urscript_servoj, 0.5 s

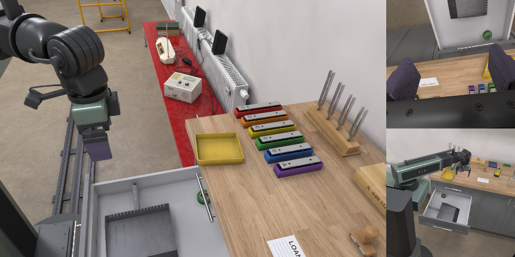R joints 42 63 41 0 -90 -42, 426 -337 590, 0 0 -100, 0 100 0, 94. Torso joints 919. Base. Camera 509 -785 963, 18 74 -65, 97 -23 0
servoj([0.7308, 0.063, 0.041, 0.0001, -1.5712, -0.7309])
rq_move(0)
set_torso([0.919])
set_base([0.000, 0.000, 0.0000])

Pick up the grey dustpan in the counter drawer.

servoj([0.7320, 0.063, 0.042, 0.0005, -1.5712, -0.7321])
set_base([0.000, 0.143, -0.0010])
